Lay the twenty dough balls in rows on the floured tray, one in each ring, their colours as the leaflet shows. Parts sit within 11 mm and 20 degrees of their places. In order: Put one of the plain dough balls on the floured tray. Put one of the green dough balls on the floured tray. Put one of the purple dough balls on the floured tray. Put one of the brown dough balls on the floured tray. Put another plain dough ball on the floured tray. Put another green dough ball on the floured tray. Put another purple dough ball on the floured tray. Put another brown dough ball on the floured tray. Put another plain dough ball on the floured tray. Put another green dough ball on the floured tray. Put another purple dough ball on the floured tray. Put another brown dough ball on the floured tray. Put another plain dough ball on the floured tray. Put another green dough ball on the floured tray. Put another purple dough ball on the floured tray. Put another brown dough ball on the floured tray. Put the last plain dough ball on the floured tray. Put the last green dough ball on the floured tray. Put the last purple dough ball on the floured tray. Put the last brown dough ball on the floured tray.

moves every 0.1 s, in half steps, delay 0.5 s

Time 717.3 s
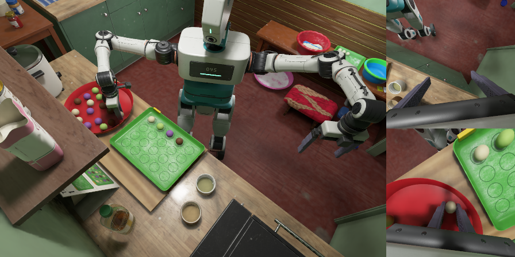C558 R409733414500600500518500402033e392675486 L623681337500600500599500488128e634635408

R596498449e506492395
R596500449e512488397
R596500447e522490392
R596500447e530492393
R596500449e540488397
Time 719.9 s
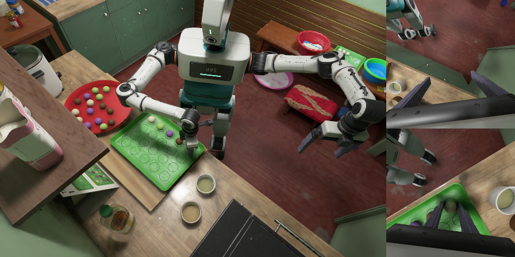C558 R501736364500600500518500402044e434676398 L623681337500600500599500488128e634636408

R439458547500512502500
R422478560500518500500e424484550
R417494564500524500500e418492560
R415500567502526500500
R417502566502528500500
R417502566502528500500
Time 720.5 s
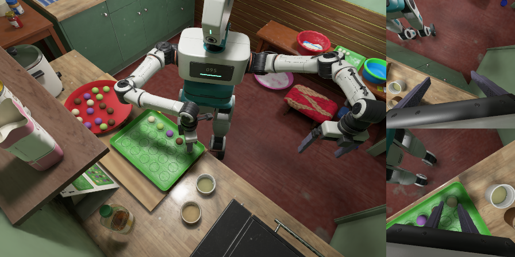C558 R498726367500600500516500401044e432671400 L624682337500600500599500488128e634636408

R417502568502526502500
R415500569502526502500
R415500567502528500500
R415502567502528500500
R417500566502526502500
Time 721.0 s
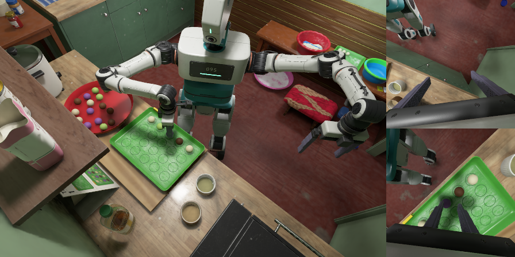C558 R473723385501600499492499400044e405670422 L623682337500600500599500488128e634635408

R417500566502526502500
R417500566502528500500
R417500566502526500500
R417500566502526502500
R417500566502526502500e519512617
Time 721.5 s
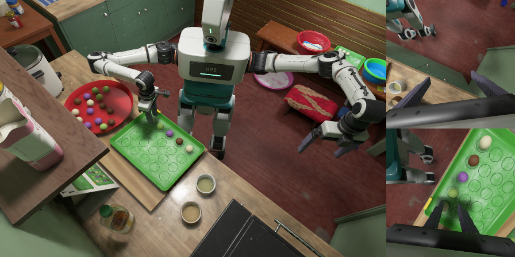C558 R450723403500600499467499406044e391673452 L623681337500600500599500488128e634635408

R417500564502526502500e532518610
R417502564502526500500e536508602
R419502564502528500500e546486599 Le500498500
R419500566500528502500e553466588
R417498566500526502500e556450578
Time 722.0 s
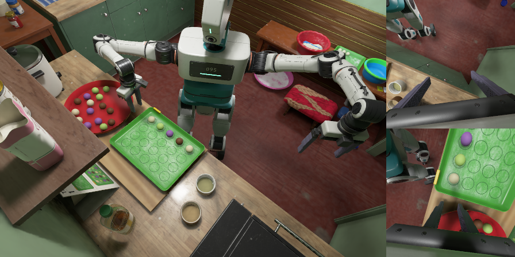C558 R429723420500600499446500416044e391675482 L623681337500600500599500488128e634635408

R415498565500526502500e553454564
R415500565500526502500
R417504564500520502500
R422508560502514502500
R449516540502508502500
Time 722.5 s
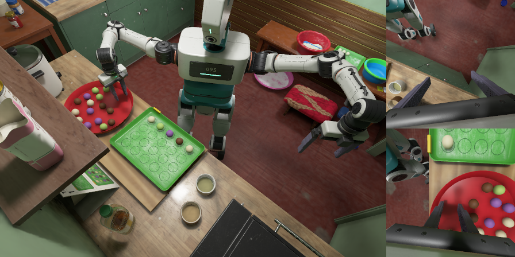C558 R404723439501600500425500434044e405671515 L623681337500600500599500488128e634635408

R477520518
R494514504
hold
hold
hold
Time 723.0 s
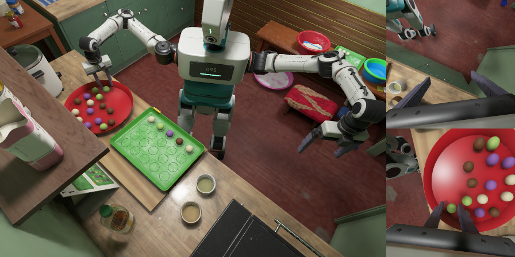C558 R382724456501600500414500449044e414667524 L623681337500600500599500488128e634635408

R502528500
R502554500500500500489e502516506
R500546500
R500526500
R502510500
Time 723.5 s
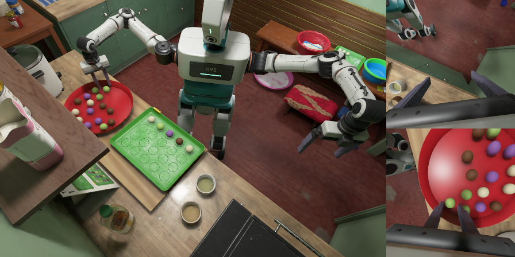C558 R381727458500600500414500450044e414667524 L623681337500600500599500488128e634635408

R502506500
R500504500500500500497
hold
hold
hold
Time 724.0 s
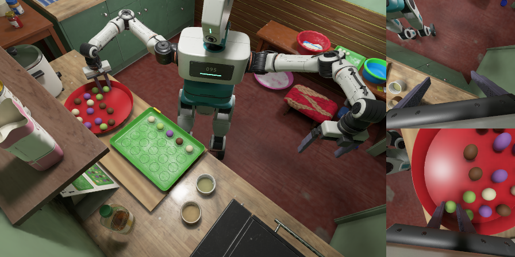C558 R381735458500600500414500450036e414669525 L623681337500600500599500488128e634635408

R500468500
R506434496500498498500
R526430474500486498500
R550446448500472500500
R563468431500464500500e463504461
R569488427500462500500e456510449
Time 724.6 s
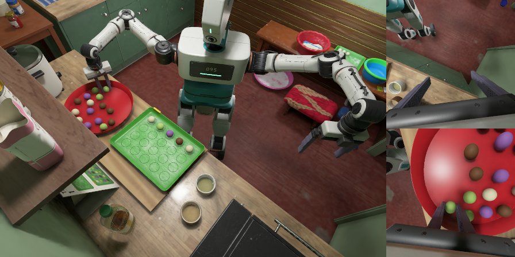C558 R381736458499600500414500450033e414669525 L623682337500600500599500488128e634635408

R571498427500464500500
R571500427500466498500
R571500427500464498500
R571500427500464498500
R571500427500464498500
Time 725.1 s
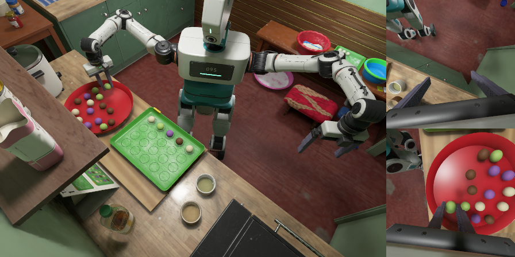C558 R392721446500600500426500432033e407668516 L623682337500600500599500488128e634635408

R571500425498464500500
R571500425498464500500
R571500427500466498500
R569504427500466498500
R569512427500466500500e501524382
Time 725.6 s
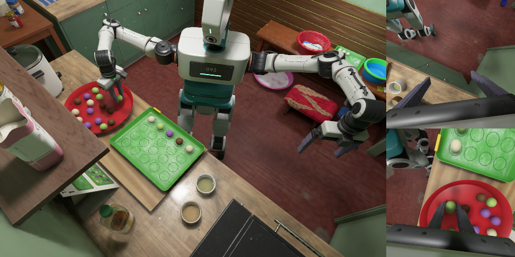C558 R412721426500600501453500411033e394670494 L623681337500600500599500488128e634635408

R563536433498478500500e511522401
R554560446e511524433
R532564468
R511554487498502498510
R500532498
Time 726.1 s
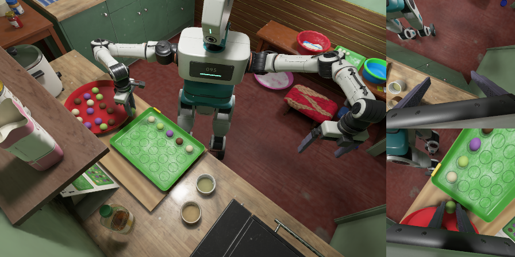C558 R429721407500600501482501402033e390676467 L623681337500600500599500488128e634635408

R498512502
R500502500500500500500
R500500500
hold
hold
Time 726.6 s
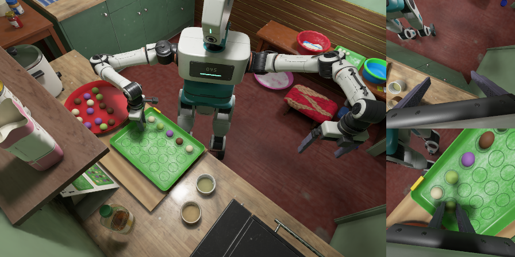C558 R441735395500600500492500400033e392682450 L623682337500600500599500488128e634635408

R500464500
R494432502
R465436511500498500500
R431458521500494500500
R412480529500492500500
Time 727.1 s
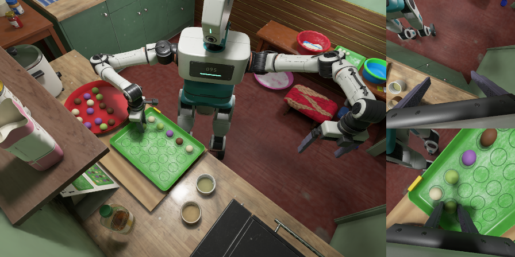C558 R441736396500600500491500400043e392682451 L623681337500600500599500488128e634635408

R406494529500490500500
R406500529502488502500
R406500529502488502500
R406500529500488500500
R406502531500488500500
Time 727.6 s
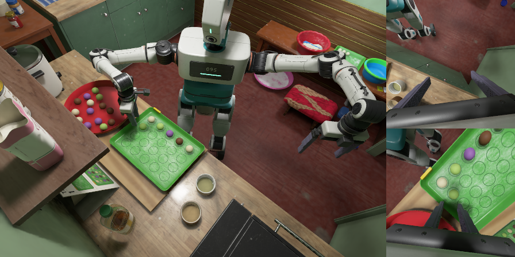C558 R431723399500600499494499400043e391679456 L623681337500600500599500488128e634635408

R406500529500490502500
R406500529500490502500e507492536
R406500529500488502500e506498530
R406500529500488502500e506496524
R406502529500490502500e503498516
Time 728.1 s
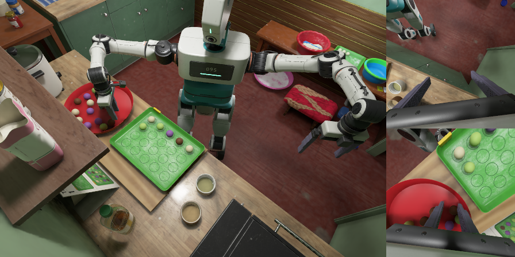C558 R402723407501600500506500400043e391673480 L623681337500600500599500488128e634635408

R412508529500494502500
R441516518
R475522508
R494514500
hold
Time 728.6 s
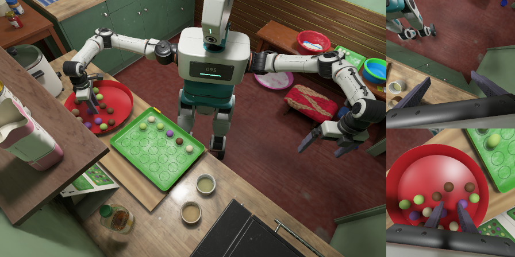C558 R379723415501600500516500401043e392671486 L623681337500600500599500488128e634635408

hold
R500530502
R500554504500500500489
R500546504
R500526502
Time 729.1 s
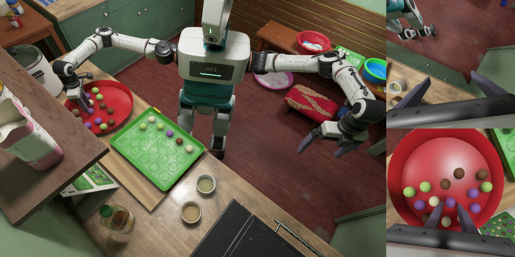C558 R368727418500600500517500402043e392671488 L623681337500600500599500488128e634635408

hold
R500502500
hold
hold
hold
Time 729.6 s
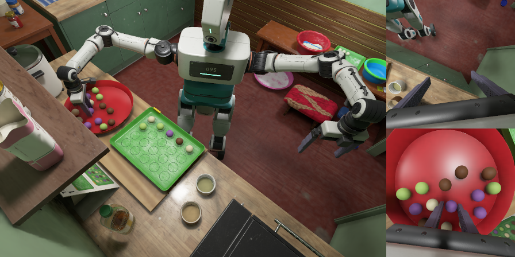C558 R368735419500600500517500402043e393670489 L623681337500600500599500488128e634635408

hold
R500468500
R506434498
R537428483
R572446471
R591468463
R599486460
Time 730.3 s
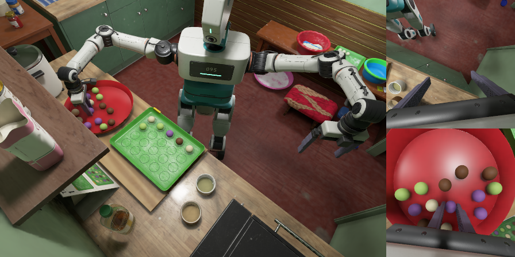C558 R368735419500600500518500402033e393670489 L623681337500600500599500488128e634635408

R603498460
R603500458
R601500460
R601500460
R601500460
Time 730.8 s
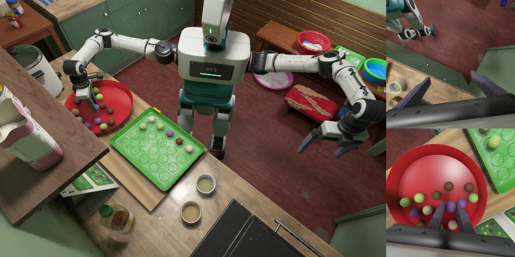C558 R387721411499600500517500402033e391671484 L623681337500600500599500488128e634635408

R601500458
R601500458e507514411 Le500502500
R601502458
R601504460
R599512460e525500412
